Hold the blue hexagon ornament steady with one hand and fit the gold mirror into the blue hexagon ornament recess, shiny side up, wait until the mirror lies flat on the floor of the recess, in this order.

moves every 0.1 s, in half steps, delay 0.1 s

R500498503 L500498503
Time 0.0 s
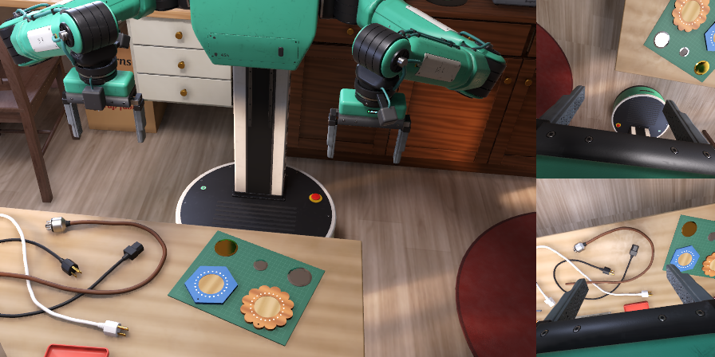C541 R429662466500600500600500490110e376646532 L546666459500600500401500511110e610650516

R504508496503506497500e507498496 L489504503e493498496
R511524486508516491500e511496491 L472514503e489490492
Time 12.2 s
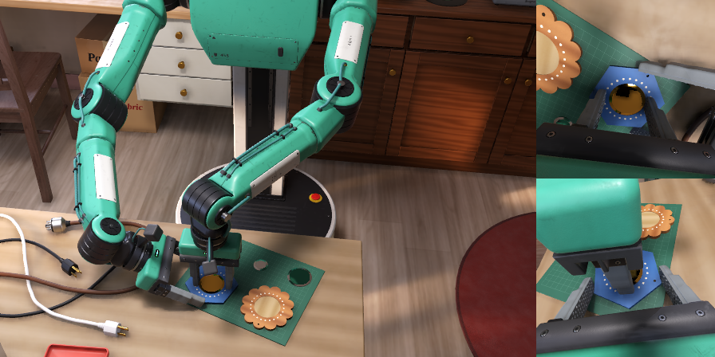C541 R473726433585553499499500400091e408687525 L477728433500600500401500510054e538665504

L507500501500500500512
L503498503
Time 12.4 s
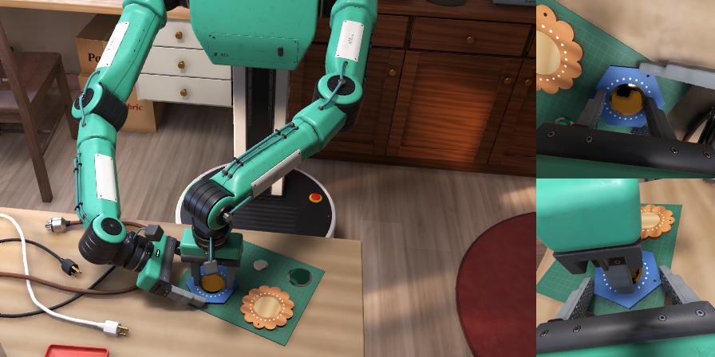C541 R474726433585553499499500400091e408687525 L477728433500600500401500510054e539664504

L500494503
L497482503
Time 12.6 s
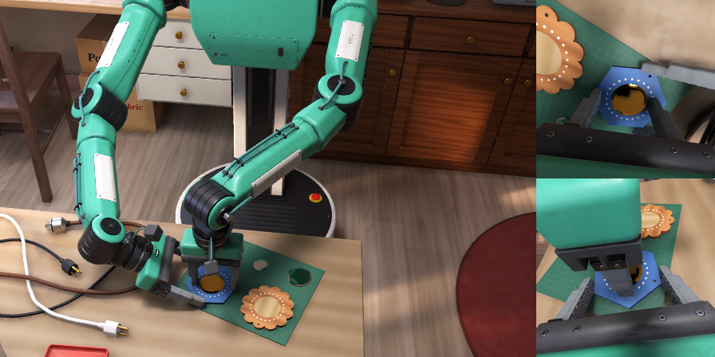C541 R473726433585553499499500400091e408687525 L477728433500600500401500510066e539664504

L497472503
L500478503
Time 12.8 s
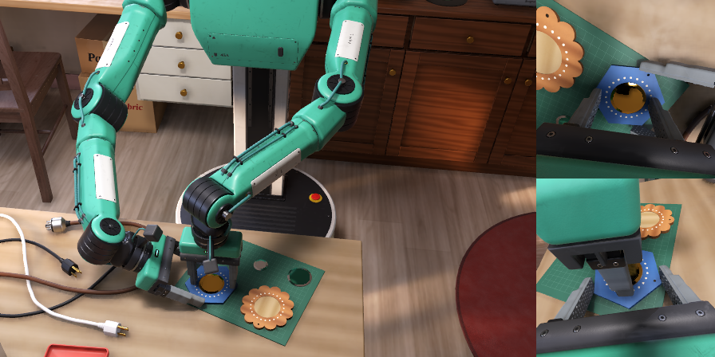C541 R473726433585553499499500400091e408687525 L477726433500600500401500510066e538663504

L501490504
hold
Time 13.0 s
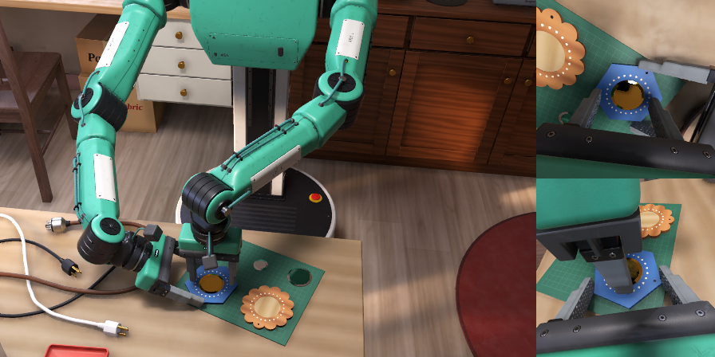C541 R473726433585553499499500400091e407687525 L477725433500600500401500510066e539662504

hold
R501498504500500500517
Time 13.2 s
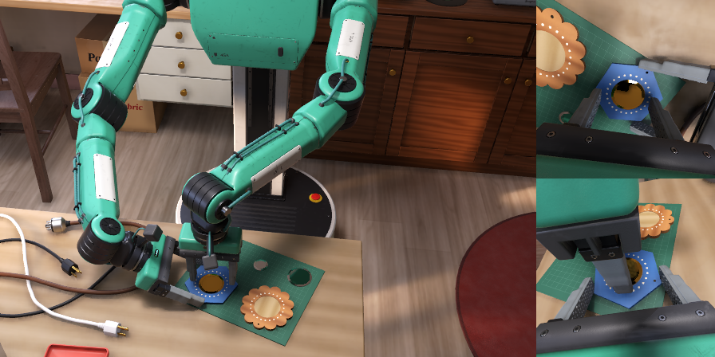C541 R473726433585553499499500400091e407687525 L477725433500600500401500510066e539662504

hold
hold
